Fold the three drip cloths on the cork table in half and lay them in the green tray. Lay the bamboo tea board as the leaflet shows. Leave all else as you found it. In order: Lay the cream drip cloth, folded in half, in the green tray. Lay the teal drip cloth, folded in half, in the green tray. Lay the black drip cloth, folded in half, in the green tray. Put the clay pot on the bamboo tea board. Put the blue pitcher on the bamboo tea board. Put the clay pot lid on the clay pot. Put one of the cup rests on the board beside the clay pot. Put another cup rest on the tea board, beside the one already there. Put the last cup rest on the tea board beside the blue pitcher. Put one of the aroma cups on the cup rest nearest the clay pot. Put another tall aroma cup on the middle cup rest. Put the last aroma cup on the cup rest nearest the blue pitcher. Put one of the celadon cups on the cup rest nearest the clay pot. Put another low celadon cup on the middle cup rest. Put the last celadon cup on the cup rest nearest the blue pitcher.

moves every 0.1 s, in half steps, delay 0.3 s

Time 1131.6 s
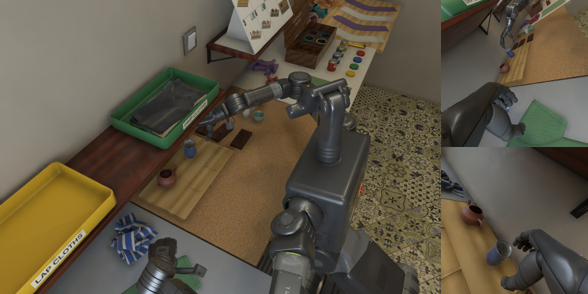C546 R479731494471596500404471500069t515505624i521589625m504589625r488589622l473588609e586695533 L466726356499599510508510401046t515484624i521423625m504422625r487422622l472420609e526674279

R544500561501526498500t500504500i500498500m500498500r500496500l499501499
R543502562501526498500t500501500i500499500m500498500r500498500l499504499
R540502563498526499500t500502500i500499500m500499500r500497500l499500499
R538502563498526499500t500508500i500495500m500498500l499500499
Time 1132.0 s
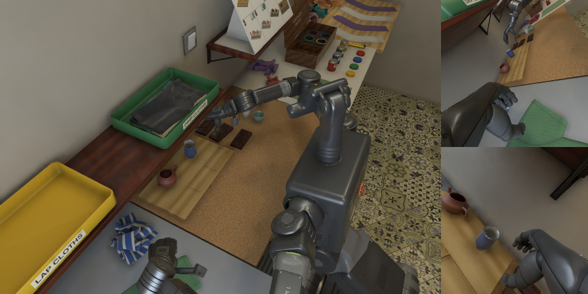C546 R487732505472596505406472517061t515510625i521586625m504587625r488586622l473585610e595695535 L466726356499599510508510401046t515484624i521423625m504422625r487422622l472420609e526673279

R536502562498524499500t500503500m500495500r500497500l500501499e539490502
R534504565498522499500t500501500i500499500m500499500l499502498
R530504567497520500500t500505499i500497500m500497500r500497500l499499498
R527506570497520500500t500501500m500498500l499504499
